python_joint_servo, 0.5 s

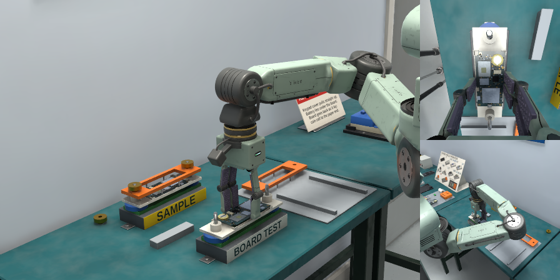R joints 43 100 -75 128 -72 95 -6, 559 137 74, 0 0 -100, 100 5 0, 53. Torso joints 585. Base. Camera -220 976 616, 68 -66 -33, -71 -71 -4
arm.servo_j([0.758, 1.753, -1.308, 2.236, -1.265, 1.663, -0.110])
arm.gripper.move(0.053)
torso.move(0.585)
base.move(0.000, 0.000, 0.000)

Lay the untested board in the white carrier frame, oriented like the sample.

arm.servo_j([0.760, 1.750, -1.313, 2.240, -1.271, 1.659, -0.108])
arm.gripper.move(0.044)
